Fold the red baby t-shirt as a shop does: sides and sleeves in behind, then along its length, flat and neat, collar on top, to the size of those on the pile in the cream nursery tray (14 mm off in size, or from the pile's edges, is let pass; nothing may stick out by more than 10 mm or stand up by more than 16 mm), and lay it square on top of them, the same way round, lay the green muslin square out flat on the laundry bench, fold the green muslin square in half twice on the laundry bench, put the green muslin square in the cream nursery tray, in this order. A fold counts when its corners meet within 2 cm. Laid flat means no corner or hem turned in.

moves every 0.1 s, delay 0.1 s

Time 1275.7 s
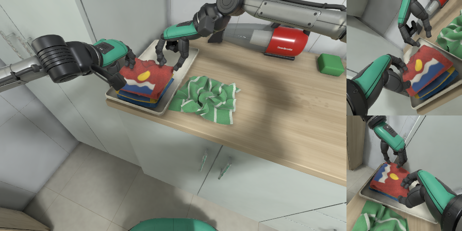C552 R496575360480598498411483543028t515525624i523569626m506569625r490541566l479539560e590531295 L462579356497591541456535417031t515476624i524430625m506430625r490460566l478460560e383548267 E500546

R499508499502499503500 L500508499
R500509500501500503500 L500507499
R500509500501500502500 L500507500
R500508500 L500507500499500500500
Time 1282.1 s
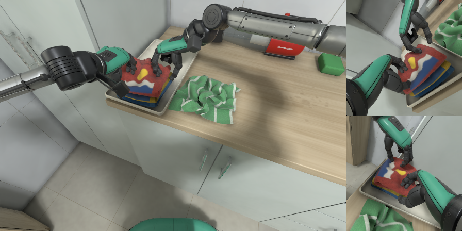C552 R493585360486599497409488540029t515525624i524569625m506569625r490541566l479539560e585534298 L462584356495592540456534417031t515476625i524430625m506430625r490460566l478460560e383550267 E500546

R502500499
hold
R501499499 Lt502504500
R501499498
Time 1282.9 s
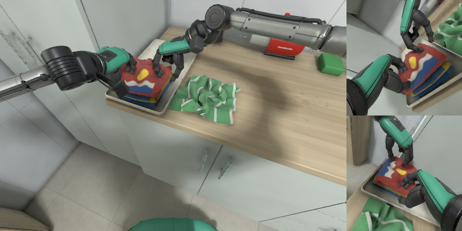C552 R494585359486599497409488540029t515525624i524569625m506569625r490541566l479539560e586534297 L462584356495592540456534417032t515477624i524430625m506430625r490460566l478460560e383550267 E500546

R501500499
Lt501502501m500501500
Lt500496500i500503500m500503499r500499499l501500499
Lt501490498i499505499m500505498r500500497l501500497
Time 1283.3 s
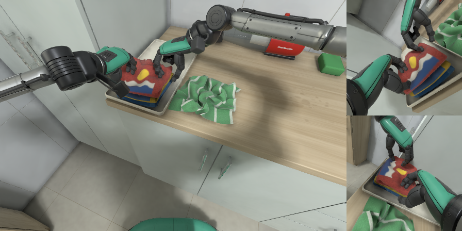C552 R495585359486599497409488540029t515525624i524569625m506569625r490541566l479539560e587534297 L462584356495592540456534417032t515477624i524430625m506430625r490460566l478460560e383550267 E500546

Lt501489498i499506499m500506498
Lt501494499i500503499m500504499r500500497
Lt500500501i500501500m500501500r500500497l501500498
Lt499503501m500500501l500500498
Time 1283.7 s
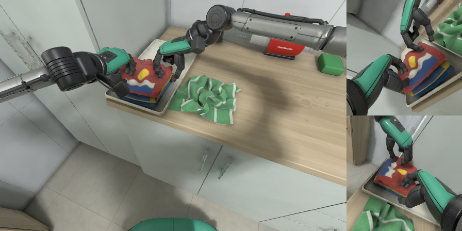C552 R495585359486599497409488540029t515525624i524569625m506569625r490541566l479539560e587534297 L462585356495592540456534417016t516467622i523436624m506436623r490460563l479460557e383550267 E500546

Lt499503501r500499498l500500498
Lt500503501m500500501l500499499
Lt500503501r500499500
Li501500501r500500502l500500501
R501500499 Ll500501502
Lr500500502l500501502
R502500499 Lr500500502l501500502
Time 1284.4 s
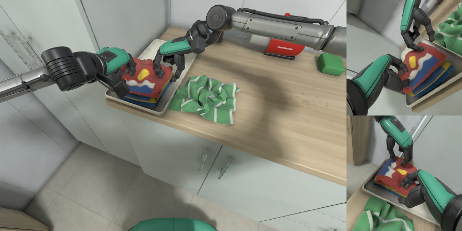C552 R495585359486599497409488540029t515525624i524569625m506569625r490541566l479539560e587534297 L462585356495592540456534417020t515470624i524435625m506436625r490460562l478460556e383550267 E500546

hold
R502500499
Lr500500501
R501499499 Ll500501501
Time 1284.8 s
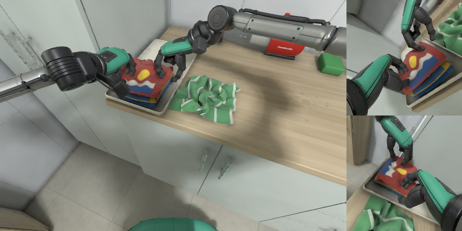C552 R496586358486599497409488540029t515525624i524569625m506569625r490541566l479539560e588534297 L462585356495592540456534417020t515470624i524435625m506436625r490460564l479460557e383550267 E500546

R501499498
R502499499
R502500499
hold
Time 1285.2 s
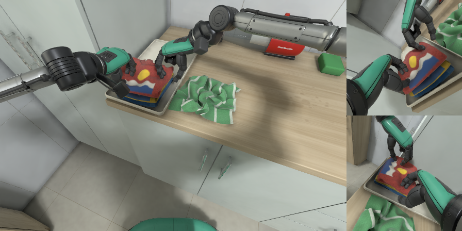C552 R496585358486599497409488540029t515525624i524569625m506569625r490541566l479539560e588534296 L462585356495592540456534417020t515470624i524435625m506436625r490460564l479461558e383550267 E500546

hold
R500498500 L500498500
R500496500 L500496500
R500494500e500494500 L500495499
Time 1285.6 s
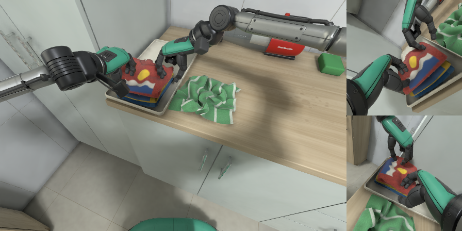C552 R496585358486599497409488540029t515525624i524569625m506569625r490541566l479539560e589534296 L462584356495592540456534417020t515471624i524435625m506436625r490460564l479461558e383550267 E500546

R501494500 L500494499
R500493499 L500493500
R500493499 L500493500
R500492500 L500493500t500505500i500495500m500494501r500500502l500500501
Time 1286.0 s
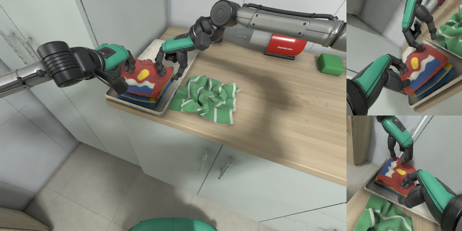C552 R496582358486599497409488540029t515525624i524569625m506569625r490541566l479539560e589532296 L461582356495592540456534417021t515471624i524435625m506436625r490460564l479461558e383549267 E500546

R500492501500501500500t500499500 L500492500
R500492501498504501500 L500491500499501500500i500495500
R500493500497507501500i500501500m500501500 L500492500498501500500m500498500
R501494500496509501500 L500494501498501501500
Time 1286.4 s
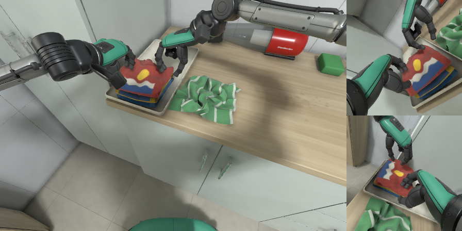C552 R496579358485599496411488544029t515524624i524569625m506569625r490541566l479539560e589531296 L462578356496592539456533417031t515476624i524430625m506430626r490460566l479461559e383548268 E500546

R501495501496510501500t500499500 L501495502498501501500
R501496501496510501500 L501495502497501501500
R502496501496510501500 L501495502497501501500
R502496501496511502500e504490497 L502495502497501501500
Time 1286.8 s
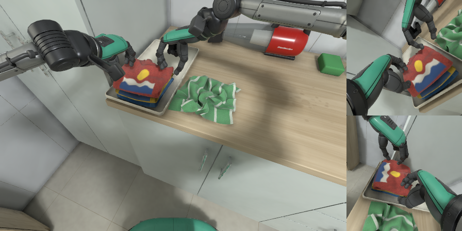C552 R497577358482598492419490558031t515524624i524570625m506570625r490541566l479539560e590528295 L462576356495594535454529416032t515476624i524430625m506430625r490460566l479461559e384547269 E500546

R502496501496511502500i500501500m500501500 L502495502497501501500
R503495501496510501500 L501496503497501501500
R502495501496510501500t500499500 L502495503498501501500
R502496501495510501500 L502495504498501501500
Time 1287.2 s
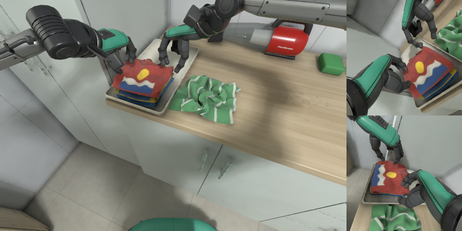C553 R498575359478597489429492570032t515523624i524571625m506571625r490541566l479539560e591524294 L462574357494595531452525416032t515476624i524430625m506430625r490460566l479461559e385546272 E500546

R503496502495510501500i500501500m500501500 L502495504497501501500
R504496503496511501500 L503496504497501501500
R504496502496511501500t501499500 L503496504497501501500
R503496502496510501500 L502496505
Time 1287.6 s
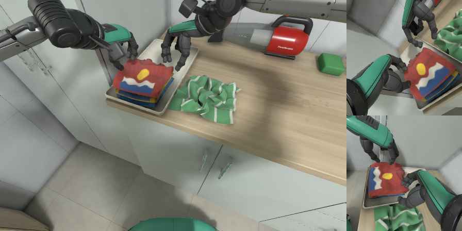C553 R499574359475596486440496580034t514523624i524571625m506572625r490541566l479539560e592522294 L463572359493596528451521415032t515476624i524430625m506430625r490460566l479461559e387545275 E500546

R503496502496510501500 L503495505498501501500e505494507
R504497501496510501500 L503495505497501501500
R504496502496510501500t500499500i500501500m500501500 L503495505497501501500
R504496502496510501500 L503496506497501501500
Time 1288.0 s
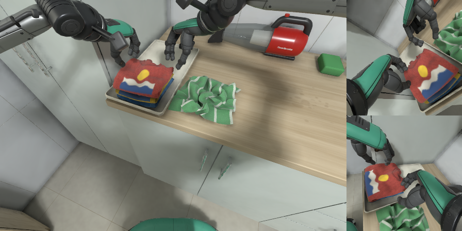C552 R500572360471594484455501589035t515522624i524572625m506572625r490541566l479539560e592520293 L465571361492597523449516415032t515476624i524430625m506430625r490460566l479461559e389543278 E500546

R504496502496510501500t500499500m500501500 L503496506
R505497503496509501500e499492499 L503496506498501500500
R505496503496509501500t500499500i499501500m500501500 L503495506497501501500
R504496502496509501500 L503496506
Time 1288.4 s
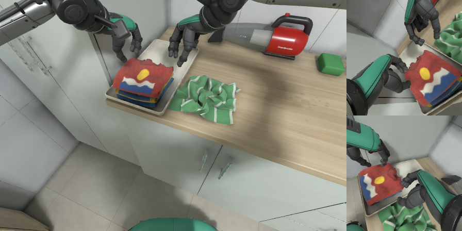C553 R502570362467593483469506595036t515521624i524573625m506573625r490541566l479539560e592516293 L466569364492598520448513416032t515476624i524430625m506430625r490460566l479461559e392542281 E500546

R504496502496509501500t500499500i500501500 L504496506498500501500
R505497502497509501500 L504496506498501501500
R505497503497509501500t500499500i500501500m500501500 L504496506497501501500
R506496504495512501500t500499500 L505496509497501501500
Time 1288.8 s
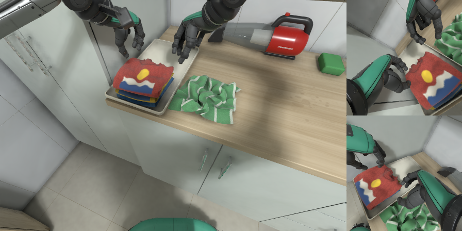C553 R504569363462591483482511598038t515520624i524574625m506574626r490541566l479539560e592515292 L467567366490598516447509416032t515476624i524430625m506430625r490460566l479461559e395541285 E500546

R507496504494514501500t500498500i500501500 L506494511497501501500
R508496504494514502500t500499500 L506494511496501501500
R508496504494514502500t500499500i500501500m500501500 L506495511496501501500
R507496504495512501500 L505495510497501501500
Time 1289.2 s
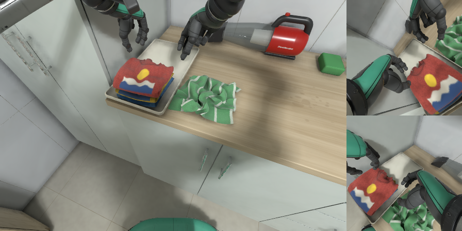C553 R507567364456588483502519598040t515519624i524575625m506575626r490541566l479539560e592513292 L470565371489599510445503416032t515476624i524430625m506430625r490460566l479461559e401540289 E500546

R506496503496510501500e499493498 L505496507498501501500
L503497504
hold
R500500500
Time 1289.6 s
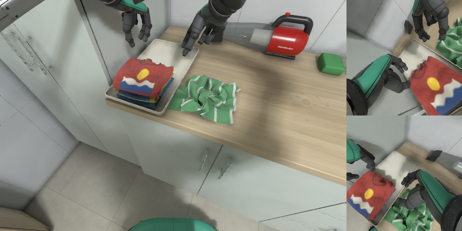C553 R509566366453587485513524596041t515519624i524575625m506575626r490541566l479539560e591511291 L472564373488599508444500417032t515476624i524430625m506430625r490460566l479461559e405538293 E500546

hold
R500500499
R500499494502501498500
R499499489505501497500
R498499485507500496500
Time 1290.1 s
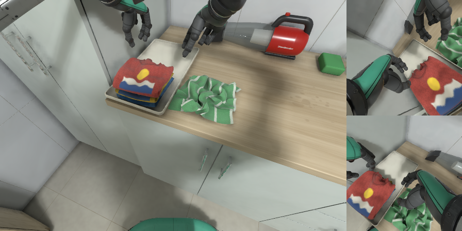C553 R509566364455588487514522597041t515519624i524575625m506575626r490541566l479539560e592510291 L472564373488599508444500417032t515476624i524430625m506430625r490460566l479461559e405538293 E500546

R498500483507500496500
R499500482508501496500
R499500481509501495500
R498502480509501494500e500489495
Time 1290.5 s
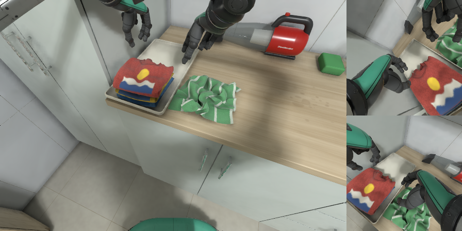C553 R508566357460592498516509598041t515519624i524575625m506575626r490541566l479539560e595507288 L472564373488599508444500417032t515476624i524430625m506430625r490460566l479461559e405538293 E500546

R497502480509501494500
R497502480510500493500
R497503479510500493500
R496503480511501494500
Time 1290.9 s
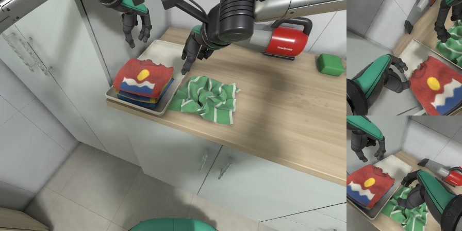C552 R508568349470594513517492598041t515519624i524575625m506575626r490541566l479539560e595504286 L472564374488599508445500417032t515476624i524430625m506430625r490460566l479461559e405539293 E500546

R496503481511501494500e491492502
R496503481511501493500
R496504482511501492500
R495504483511501493500
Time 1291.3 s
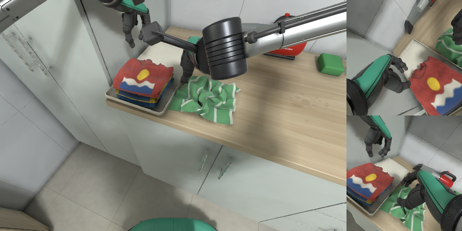C552 R507569342479593529517474595041t515519624i524575625m506575626r490541566l479539560e591501287 L472564374488599508445500417032t515476624i524430625m506430625r490460566l479461559e405539293 E500546

R495505484511501493500
R495505486510502494500
R495505487509503495500
R495506487508503495500e472498510
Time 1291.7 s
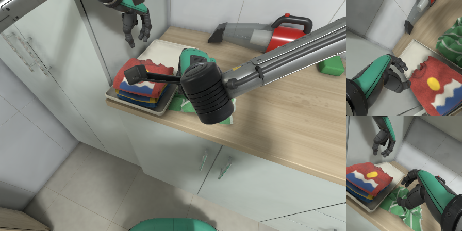C552 R505571336489589545516457589041t515519624i524575625m506575626r490541566l479539560e583500291 L472564374488599508445500417032t515476624i524430625m506430625r490460566l479461559e405539293 E500546

R495507488508503495500
R496507489507503495500
R496507490507503495500
R496507492507503495500
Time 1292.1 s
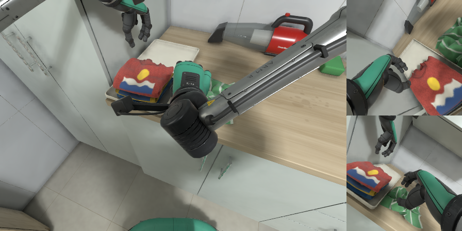C552 R504574331498583555517446583041t515519624i524575625m506575626r490541566l479539560e572500295 L472564374488599508445500417032t515476624i524430625m506430625r490460566l479461559e406539293 E500546

R496507493506503496500
R496506494506502496500
R497505494506502496500
R497506495505502497500
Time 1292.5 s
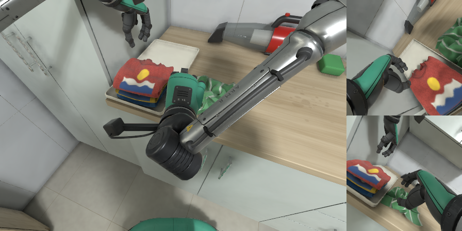C552 R502576328505577563516437576041t515519624i524575625m506575626r490541566l479539560e561504299 L472564374488599508445500417032t515476624i524430625m506430625r490460566l479461559e405539293 E500546

R497505496504502498500
R498502498502501498500
hold
hold
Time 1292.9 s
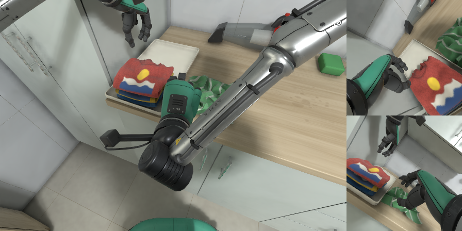C552 R501578327509574566515433573041t515519624i524575625m506575626r490541566l479539560e555507300 L472564373488599508445500417032t515476624i524430625m506430625r490460566l479461559e406539293 E500546

R495499501
R488498502e489498499
R483497502501500499500e486500500
R481496503e486502500
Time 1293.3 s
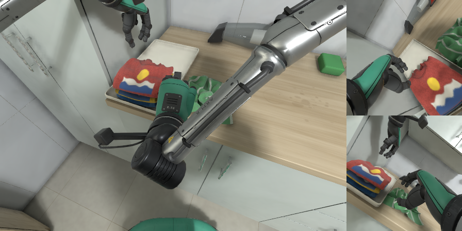C552 R498577328509574567515433573041t515519624i524575625m506575626r490541566l479539560e552506300 L472564374488599508445500417032t515476624i524430625m506430625r490460566l479461559e405539293 E500546

R479497504501500499500
R478497504501500499500e487509502
R477498505501500499500e488515504
R475497506501499499500e491519504
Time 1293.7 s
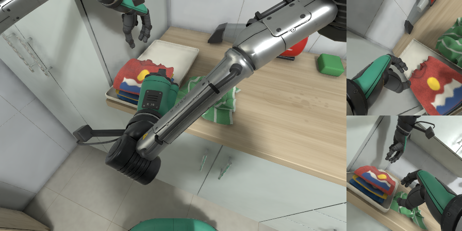C552 R489576330511573567514432572041t515519624i524575625m506575626r490541566l479539560e546509300 L472564374488599508445500417032t515476624i524430625m506430625r490460566l479461559e405539293 E500546

R474498506501499498500e491519504
R475499507e488518502
R475500508501500499500e487519501
R475500508e486519500
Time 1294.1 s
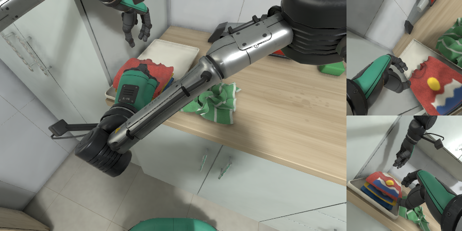C553 R477576332512572568512431571041t515519624i524575625m506575626r490541566l479539560e541517302 L472564373488599508445500417032t515476624i524430625m506430625r490460566l479461559e405539293 E500546

R475500508501500500500e488520500
R476500509e487520499
R478501509501500499500e488518498
R479501508e488518497
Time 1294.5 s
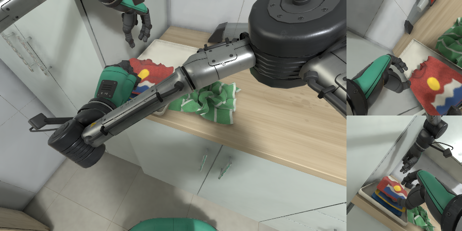C552 R467576336514572568512430571041t515519624i524575625m506575626r490541566l479539560e535526301 L472564374488599508445500417032t515476624i524430625m506430625r490460566l479461559e405539293 E500546

R480501507e489518497
R482501507501499500500e491517497
R485502507e490515496
R488501506501500500500e492510496
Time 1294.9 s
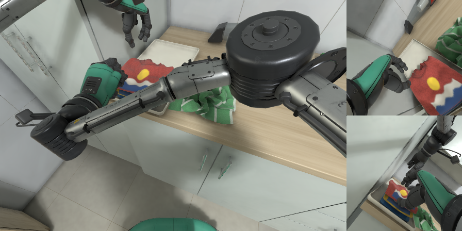C552 R458576340514571569511430570041t515519624i524575625m506575626r490541566l479539560e530533300 L472564374488599508445500417032t515476624i524430625m506430625r490460566l479461559e405539293 E500546

R494501503
R498500500
R500499500
hold
L500500500
R499500499 L501503498
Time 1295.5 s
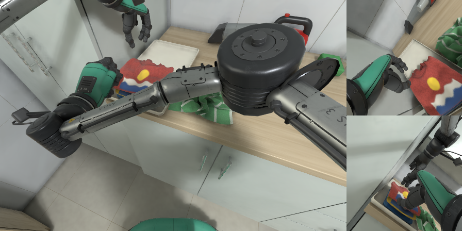C552 R456577341514571569511429570041t515519624i524575625m506575626r490541566l479539560e527536299 L472564374488599508445500417032t515476624i524430625m506430625r490460566l479461559e405539293 E500546

Re501507500 L503506496499498499500
R499500498 L504508495499497499500
R499501498e500509499 L506509495499497499500
R497500498e500509499 L506509494499497498500
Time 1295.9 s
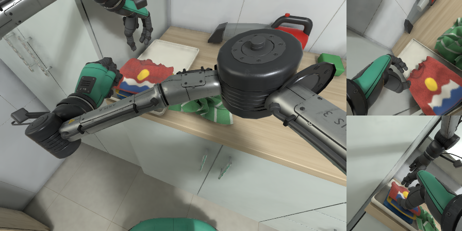C552 R456577341515571569511429570041t515519624i524575625m506575626r490541566l479539560e528538299 L473567372489599507447500416032t515476624i524430625m506430625r490460566l479461559e405540293 E500546

R498500498e500508499 L506509493499497498500
R498501497e500508499 L505510493499497498500
R498500498e500507499 L506510493500496498500
R498501498e500508499 L506511494499496499500
